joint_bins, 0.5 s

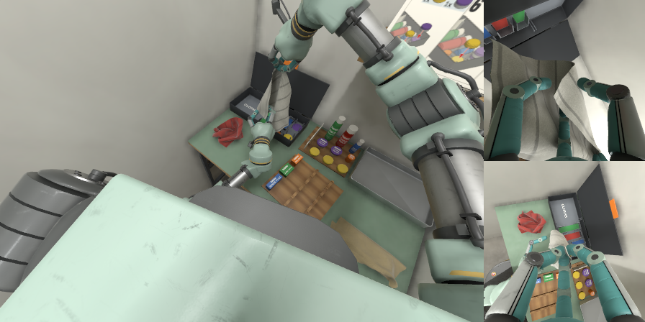R joints 85 1 -63 77 93 -107 164, 618 113 1219, 43 31 -85, 50 -87 -6, 0, tips 0 -5 147, 9 6 149, -6 2 149. L joints 12 0 -28 93 -54 -53 -7, 618 137 1003, 97 25 -3, -25 97 0, 48, tips 0 32 147, 27 -16 147, -28 -16 146. Torso joints 508. Base. Head 22 60. Camera 88 26 1525, 46 19 -87, 38 -93 0

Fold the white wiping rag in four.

128 128 128 128 128 128 128 84 128 128 128 128 128 128 128 128 128 125 127 127 130 126 127 129 55 128 120 126 118 133 125 137 134 125 128 128 128 128 128 128
